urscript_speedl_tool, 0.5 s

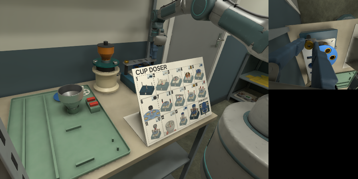R 159 322 1003, 2 99 -11, 18 -11 -98, 26. Base. Camera 483, 4 50 86, 100 -8 0

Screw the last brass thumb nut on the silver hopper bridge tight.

speedl(in_tool([-0.024, -0.012, -0.001, -0.01, -0.22, 2.14]), a=5)
rq_move(255)
set_base([0.000, 0.000, 0.000])
